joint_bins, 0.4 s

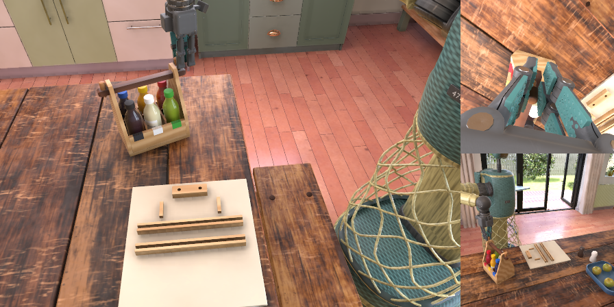R joints 121 64 60 102 -79 -85 -150, 722 -438 227, 3 -2 -100, -8 100 -2, 12. Torso joints 589. Camera 941 411 741, -27 -65 -71, -92 39 0

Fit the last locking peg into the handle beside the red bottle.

128 128 128 128 128 129 128 0 128
